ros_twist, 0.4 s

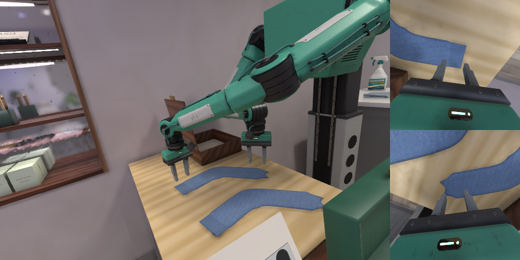R 352 0 67, 1 0 -100, 72 -69 1, 43. L 659 -87 65, -1 -1 -100, 97 22 -1, 43. Base. Camera 798 538 434, -32 -90 -29, -92 38 -14

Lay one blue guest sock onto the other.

right_twist: {linear: {x: -0.006, y: 0.006, z: -0.121}, angular: {x: 0.00, y: 0.01, z: 0.00}}
right_gripper: {position: 0.043}
left_twist: {linear: {x: 0.006, y: 0.005, z: -0.116}, angular: {x: 0.00, y: 0.00, z: 0.00}}
left_gripper: {position: 0.043}
cmd_vel: {linear: {x: 0.000, y: 0.000}, angular: {z: 0.000}}
